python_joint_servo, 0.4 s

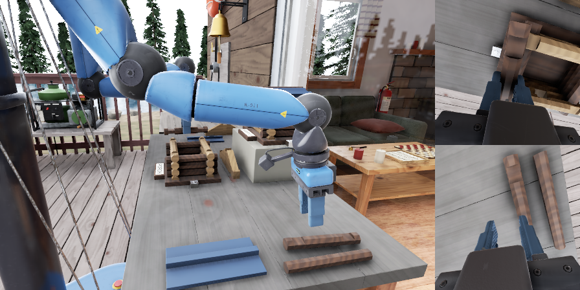R joints 11 26 58 1 -75 -2, 614 -314 61, 16 -1 -99, -16 -99 -1, 36. L joints -7 -7 114 0 -108 12, 387 180 132, 0 0 -100, 9 -100 0, 22. Torso joints 794. Base. Camera 314 -715 362, 20 93 -31, 98 -21 2
right.servo_j([0.189, 0.462, 1.009, 0.016, -1.311, -0.033])
right.gripper.move(0.036)
left.servo_j([-0.116, -0.115, 1.995, -0.003, -1.880, 0.204])
left.gripper.move(0.022)
torso.move(0.794)
base.move(0.000, 0.000, 0.000)

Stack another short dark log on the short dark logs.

right.servo_j([0.244, 0.529, 0.871, 0.031, -1.225, -0.182])
left.servo_j([-0.171, -0.100, 1.957, -0.003, -1.856, 0.173])
left.gripper.move(0.000)
